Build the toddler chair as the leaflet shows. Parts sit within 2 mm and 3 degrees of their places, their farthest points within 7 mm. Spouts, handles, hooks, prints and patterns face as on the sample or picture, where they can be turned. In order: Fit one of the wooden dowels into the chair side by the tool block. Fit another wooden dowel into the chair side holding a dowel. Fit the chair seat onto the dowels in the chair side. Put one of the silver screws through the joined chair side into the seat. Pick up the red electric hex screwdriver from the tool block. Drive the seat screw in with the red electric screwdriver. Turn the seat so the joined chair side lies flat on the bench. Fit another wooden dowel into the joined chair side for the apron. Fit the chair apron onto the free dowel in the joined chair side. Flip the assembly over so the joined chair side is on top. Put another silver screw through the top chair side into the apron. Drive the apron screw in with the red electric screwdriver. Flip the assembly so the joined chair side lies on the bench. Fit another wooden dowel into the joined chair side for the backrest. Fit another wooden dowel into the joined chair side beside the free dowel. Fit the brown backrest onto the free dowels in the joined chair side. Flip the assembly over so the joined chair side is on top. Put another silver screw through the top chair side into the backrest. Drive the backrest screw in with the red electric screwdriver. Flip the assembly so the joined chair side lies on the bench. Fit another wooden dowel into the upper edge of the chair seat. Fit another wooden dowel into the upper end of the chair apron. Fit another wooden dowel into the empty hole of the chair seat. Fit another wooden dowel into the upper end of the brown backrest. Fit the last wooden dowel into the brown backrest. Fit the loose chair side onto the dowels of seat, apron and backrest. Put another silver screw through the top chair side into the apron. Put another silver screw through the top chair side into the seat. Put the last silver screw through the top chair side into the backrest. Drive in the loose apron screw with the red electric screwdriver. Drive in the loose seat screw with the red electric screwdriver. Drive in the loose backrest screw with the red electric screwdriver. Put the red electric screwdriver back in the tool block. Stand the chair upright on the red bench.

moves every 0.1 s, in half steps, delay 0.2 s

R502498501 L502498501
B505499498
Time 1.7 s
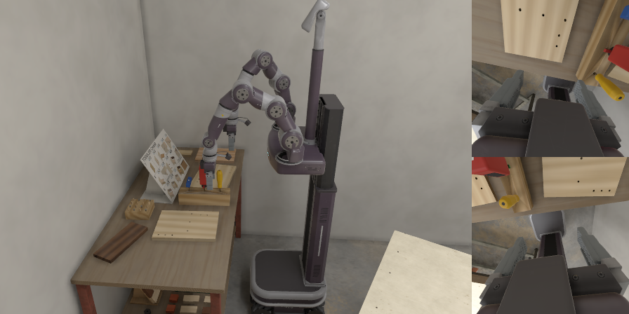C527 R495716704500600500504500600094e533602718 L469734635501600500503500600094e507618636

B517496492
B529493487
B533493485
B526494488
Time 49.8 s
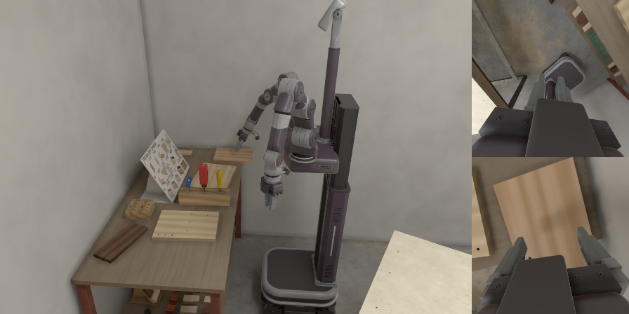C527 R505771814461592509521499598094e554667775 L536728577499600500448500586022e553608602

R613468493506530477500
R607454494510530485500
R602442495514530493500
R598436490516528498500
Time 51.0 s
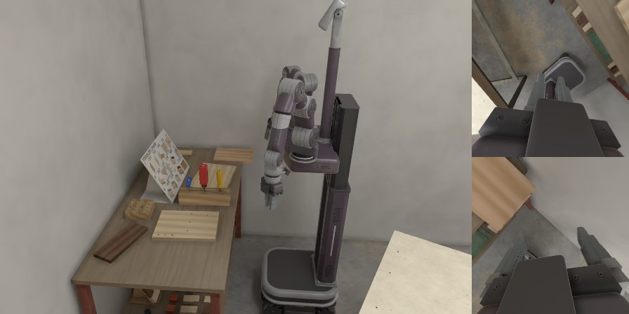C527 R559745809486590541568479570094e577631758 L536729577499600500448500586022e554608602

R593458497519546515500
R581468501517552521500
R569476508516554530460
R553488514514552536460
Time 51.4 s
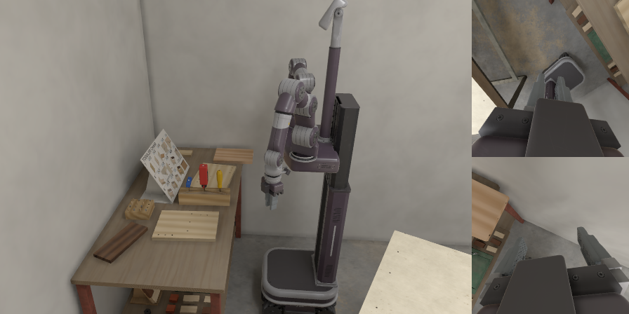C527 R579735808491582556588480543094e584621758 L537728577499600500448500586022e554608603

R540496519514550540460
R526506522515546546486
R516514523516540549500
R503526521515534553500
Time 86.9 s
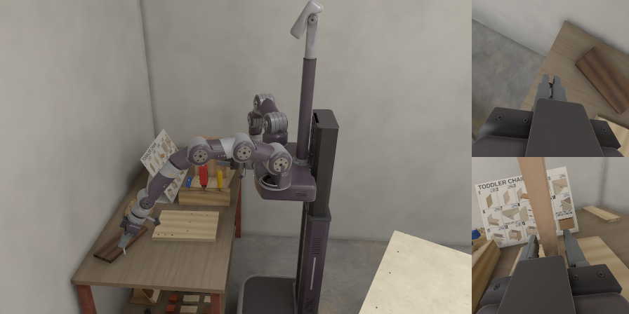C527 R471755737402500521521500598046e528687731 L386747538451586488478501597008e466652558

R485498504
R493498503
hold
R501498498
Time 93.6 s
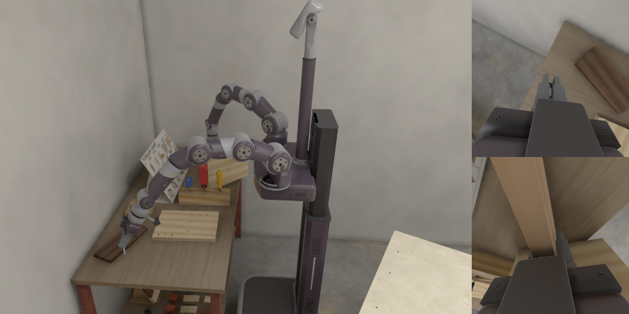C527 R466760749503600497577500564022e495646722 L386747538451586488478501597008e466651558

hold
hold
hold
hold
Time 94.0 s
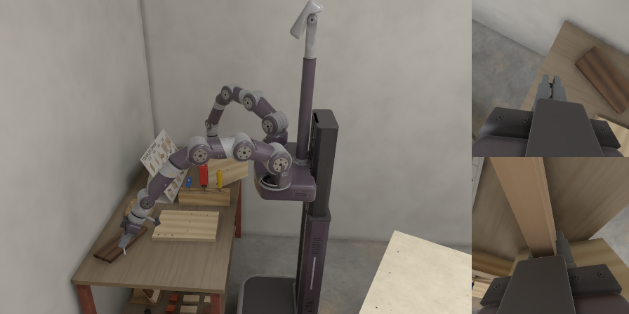C527 R467760748504600496576500565022e495647722 L386747538451586488478501597008e466651558

R502496497 B499499501
R502496494 B498497502
R502496494499502497500 B497496503
R502496494 B496494504
R500496493 B495493505
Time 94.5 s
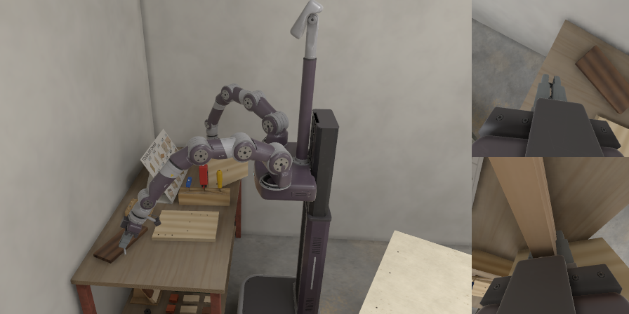C527 R467760748504600495576500565022e495647723 L387747538451586488477501597008e466651558

R498496492499502497500 B494492505
R499496490 B493491506
R498496489501504498500 B493490507
R499496487 B493489508
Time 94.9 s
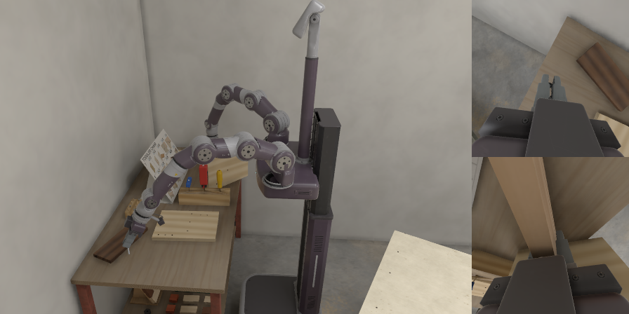C527 R467760748504600495576500564022e495647724 L391747538451586487476501597008e470651560

R496496488501502498500 B492489508
R496496488501504498500 B491488508
R497496486 B491487508
R499496487501504498500 B491487509
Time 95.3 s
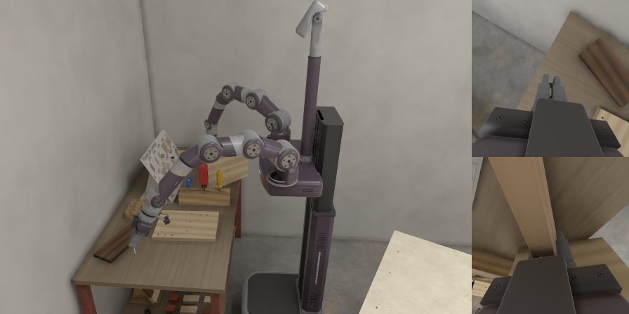C527 R467760748504600495576500565022e495646725 L397747539452586486474501596008e475651562

R499496487501504498500 B490487509
R497496486501504498500 B490487509
R497496486 B491487509
R497496486501502498500 B491487509
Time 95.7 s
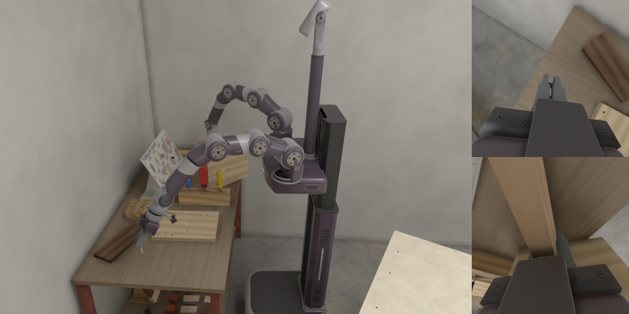C527 R467760748504600495577500564022e497646727 L403747540452586485471501596008e481651565

R496496488501502498500 B491488508
R498496489501504498500 B492489508
R499496490 B492489507
R499496490501502498500 B493490507
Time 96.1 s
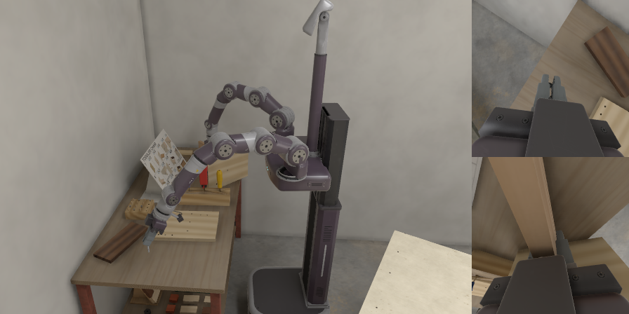C527 R467760748504600495577500564022e497646729 L410747541452586484468501595008e487651568

R499496490501502498500 B494491506
R500496493 B495492505
R500496493 B495493505
R501496496501500498500 B496495504
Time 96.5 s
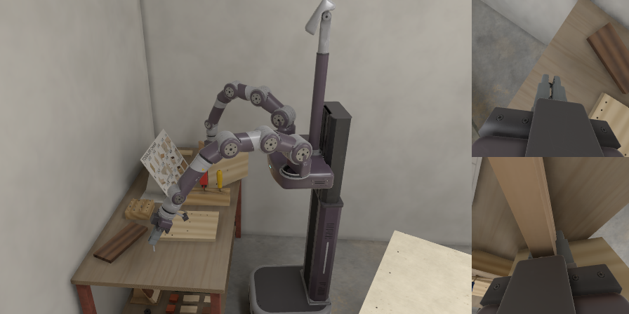C527 R467760748505600495577500564022e498645731 L415747542453586483467501594008e492651571

R501496496 B497496503
R502496497501500498500
R501496498
R499496497 B499499500
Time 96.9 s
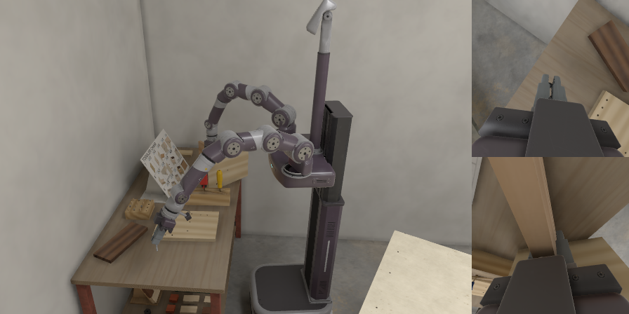C527 R467760748505600495576500565022e498645732 L418747542453586482465501594008e494651572

R499496497 B498498501
R499496497 B497497503
R501496496503502499500 B496496504
R499496494 B495495504
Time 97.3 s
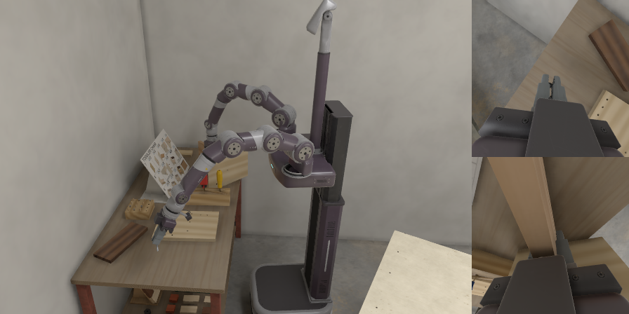C527 R467760748505600495576500565022e498645732 L418747543453586482465501594008e495651573

R497496493500502500500 B494494505
R497496493501504498500 B493493506
R497496493 B492492506
R496496492501504498500 L503498499 B491491507
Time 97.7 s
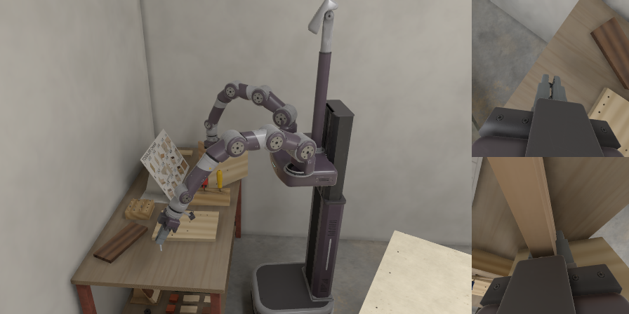C527 R467760748505600495576500565022e499645733 L422747543453586481464501593008e498651574

R496496492 B491490508
R494496491502504501500 B490489508
R494496491 B490489508
R494496491502504501500 B489488509
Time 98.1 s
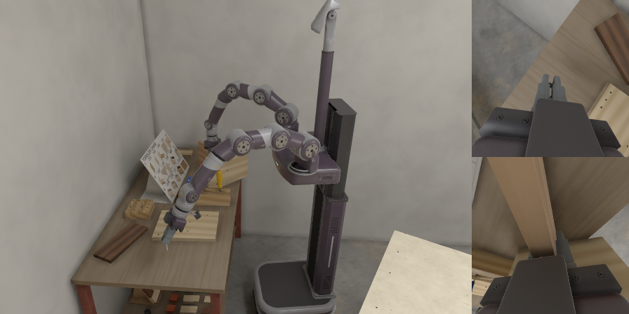C527 R467760748505600495576500564022e500646734 L429747544454586480462501592008e503651576

R495496489 B489488509
R494496491503504499500 B489488509
R494496491 B489489509
R492496490502502501500 B489489509
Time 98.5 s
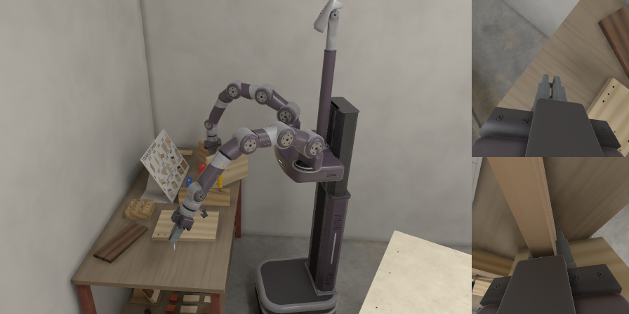C527 R467760748505600495577500564022e501646735 L436747545454586479459501591008e510651580

R495496489502502501500 B490489509
R495496489503504499500 B490489509
R494496491 B490490508
R496496492501504498500 B491490507
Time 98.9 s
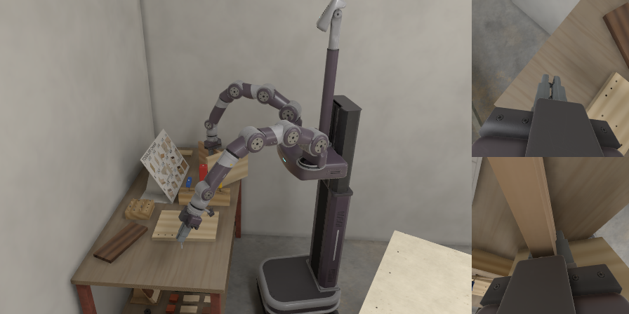C527 R467760748505600495576500565022e502647737 L443747546455586478457501590008e516651583

R496496492 B492491507
R496496495 B493492506
R496496495502502501500 B494494505
R499496494 B495495504
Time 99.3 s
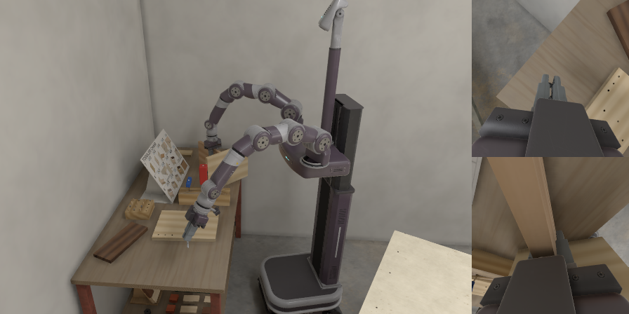C527 R467760748505600495576500565022e504647738 L449747548455586477455501589008e521651586

R501496496 B496496504
R502496497 B497497503
B498498501
R503496499501502498500
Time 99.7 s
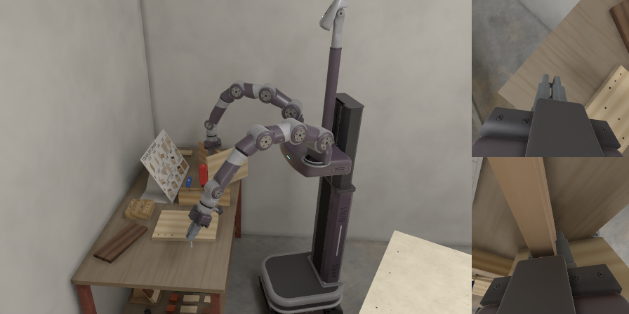C527 R467760747505600495576500565022e504647739 L453747548456586476454501589008e524651588

hold
hold
R503488499500500500500
hold
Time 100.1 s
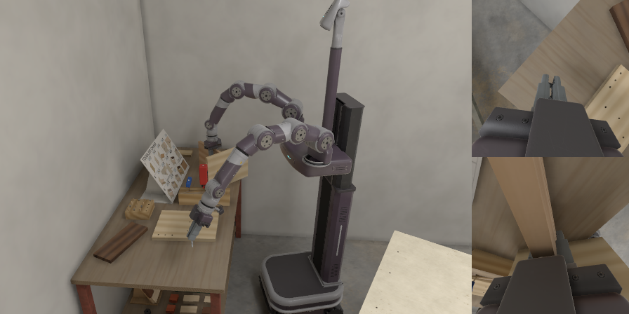C527 R467760748505600495576500564022e504647739 L453747548456586476454501589008e525651588

hold
hold
L516498498500498500500
L530498498502496501500
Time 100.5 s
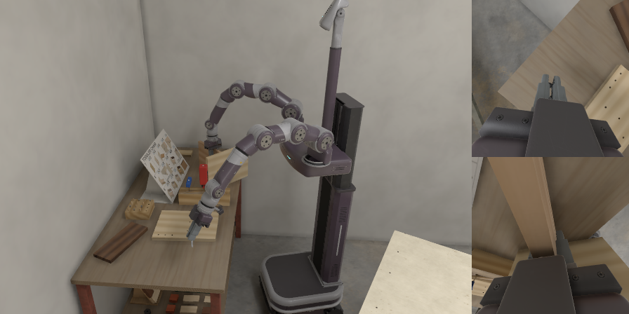C527 R467760748504600495576500564022e505647739 L453747549456586476454501589008e525651588

R501490498 L542498509502490504500
L551500524506486506500
R503490499 L555502551511484509500
L552500570511482512500
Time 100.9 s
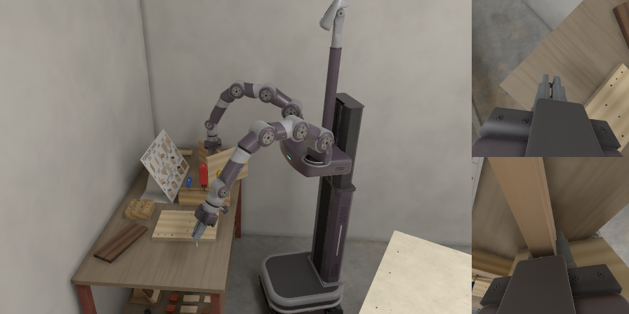C527 R467760748504600496576500564022e505647739 L459747550455586475449499586008e527647588

L545500585511490512500
L537502596509498511500
L531502602505506511500
L528500603501514510500
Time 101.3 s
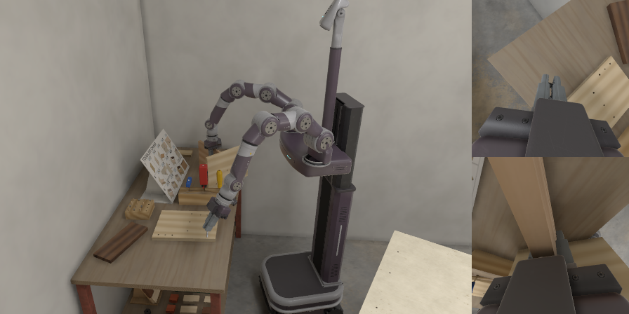C527 R467760748504600496577500564022e505647739 L469747566450583476441488580008e530640594

L519498580498514506500
L510498554499512504500
L507502540502510504500
L506500535502508504500
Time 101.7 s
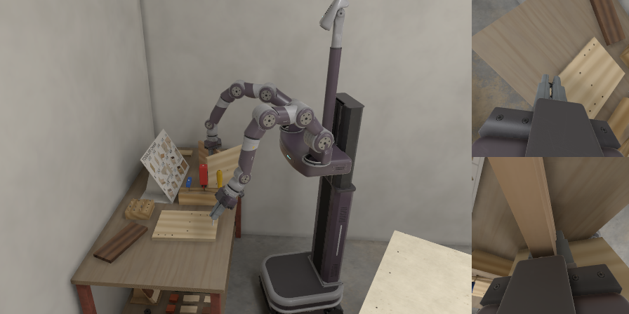C527 R467760748504600496577500564022e505647739 L474747586444580480449485584008e530636604

L508498534501508503500
L509498533499508502500
L512498554499512504500
L518498584502518508500
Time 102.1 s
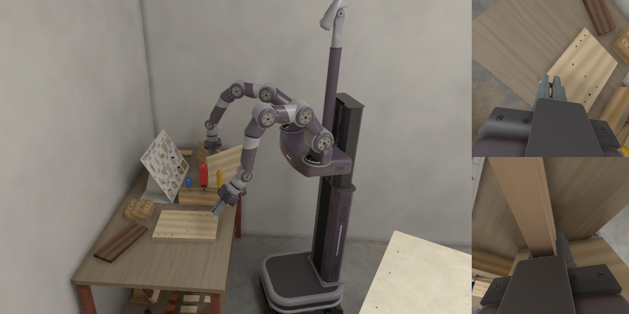C527 R467760748504600496576500564022e505647739 L475748594441579484454484587008e530635608

L524498605505518511500
L528498610509516511500
L533496609518508509500
L536496608529500510500
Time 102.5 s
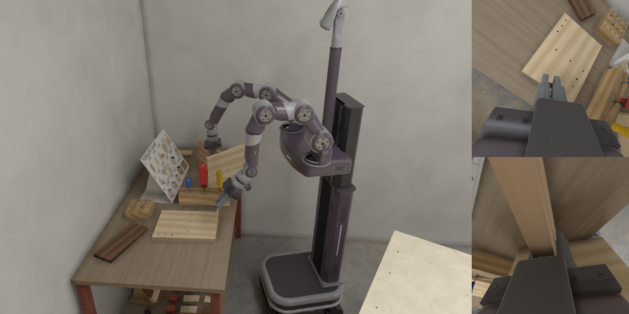C527 R467760748504600496576500564022e505647739 L478748613435576492466480592008e530635617

L537496606539492509500
L543498605546486507500
L547498606553482504500
L547496606557480502500
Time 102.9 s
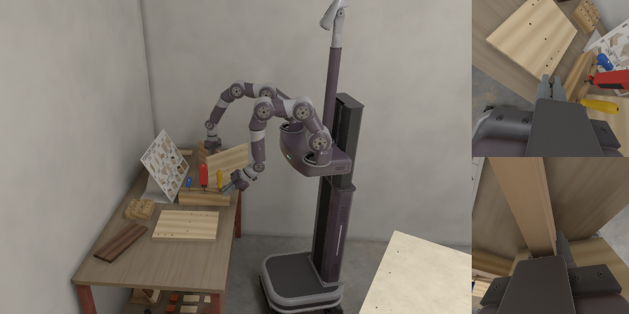C527 R467760748504600496577500564022e505647739 L486747637430571507465457583008e531636631

L548496604558480495500
L548494604560482492500
L547494606561482488500
L547494606562482486500
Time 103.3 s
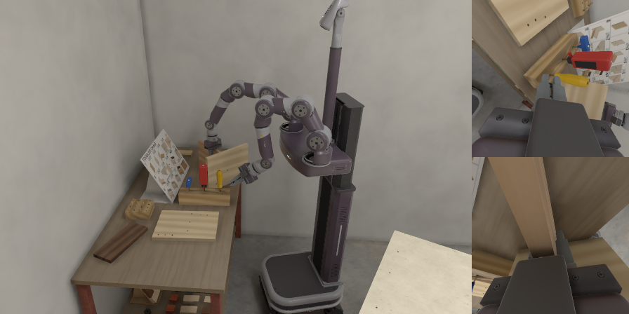C527 R467760748504600496576500564022e505647739 L496747660428566524453429553008e535639646

L544496604563484482500
L541500601562484479500
L532506596560482475500
L525512589558480471500
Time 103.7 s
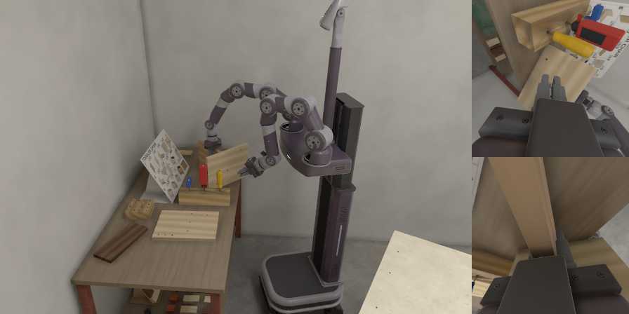C527 R467760748504600496577500564022e505647739 L505746684431559543439421510008e542642660

L517520579556478470500
L510530569554478469500
L496538553549478473500
L483546537540478476500
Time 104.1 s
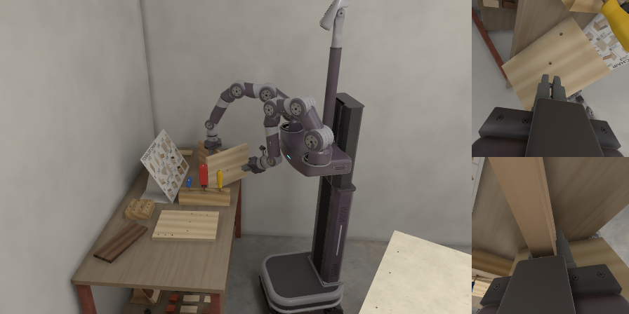C527 R467760748504600496576500564022e505647739 L510750702435552555426441469008e547649670

L469550518528480483500
L458548501517482489500
L461538493508486496500
L472526491503492499500
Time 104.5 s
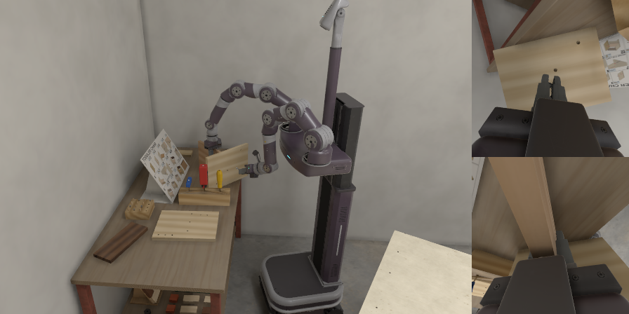C527 R467760748504600496576500564022e505647739 L504761709434547558425464445008e546663674

L484514492500496500500
hold
hold
hold
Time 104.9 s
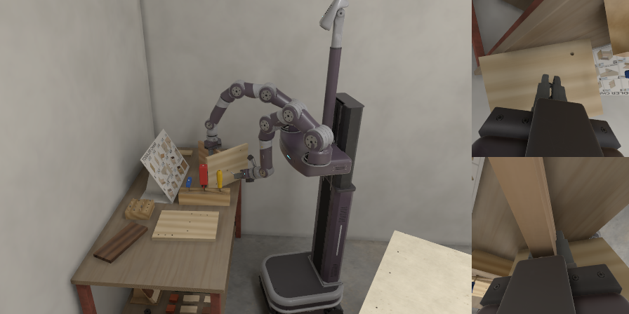C527 R467760748504600496577500564022e505647739 L499766708431547555428466440008e543670673

hold
hold
L502496497
hold
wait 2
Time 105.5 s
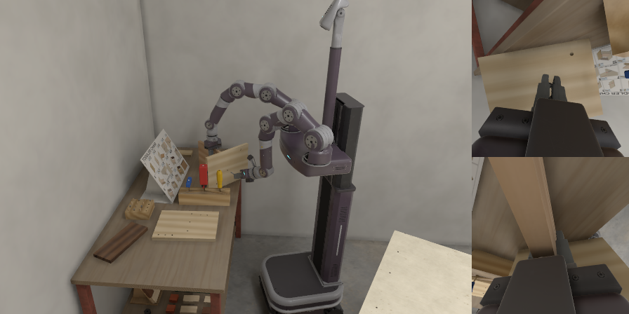C527 R467760748504600496576500564022e505647739 L499766708431547555428466440008e543669673

L502498501
L499498504
L493498510502498501500
L490496515
L489498517
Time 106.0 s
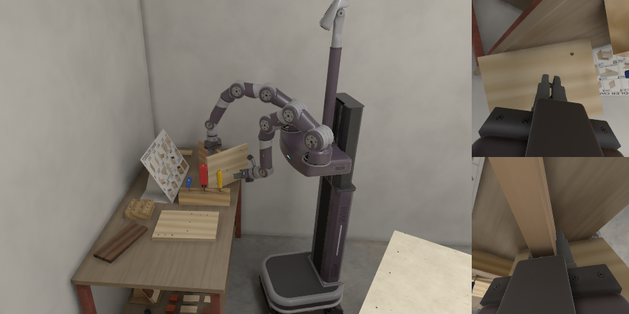C527 R467760748504600496576500564022e505647739 L498766709431547555428466440008e543670673

L489498517
L491498513
L493496510
L496496507
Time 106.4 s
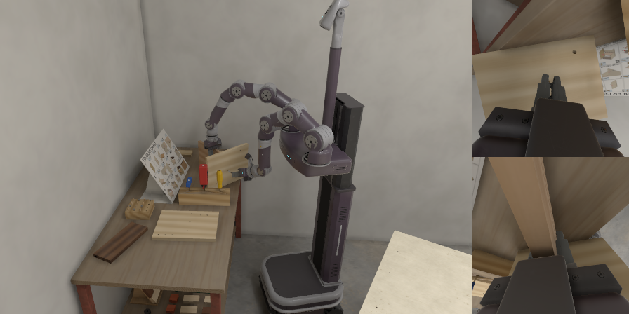C527 R467760748504600496576500564022e505647739 L496766712431547555429466439008e543670674

L498498503
L501498503
hold
L502496501
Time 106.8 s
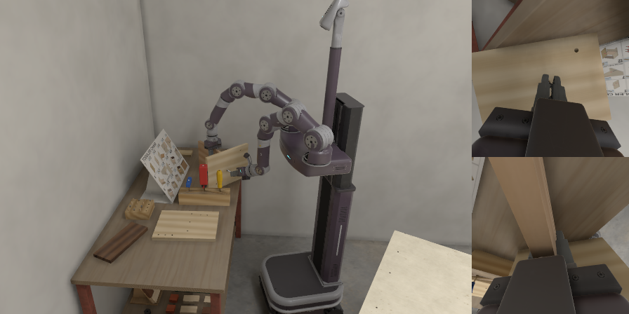C527 R467760748503600496576500564022e505647739 L494766715431547555428466439008e543671675

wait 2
L499498502
L498498503
L496496507
L492496512
